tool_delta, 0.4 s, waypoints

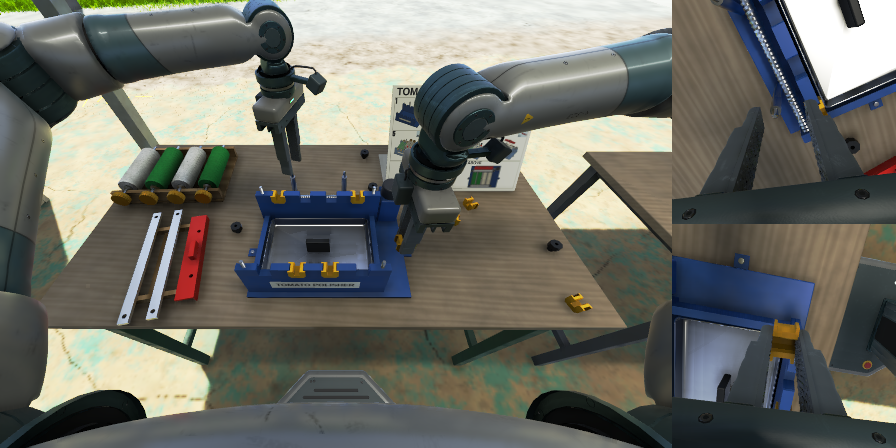R 132 395 263, 1 100 1, 4 1 -100, 22. L -107 381 480, 1 100 0, -29 0 -96, 42. Base. Head 0 52. Camera 567, 0 79 61, 100 0 0

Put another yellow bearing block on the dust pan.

R422522525500499504478 L499501500500500500500 B500500500 E501500
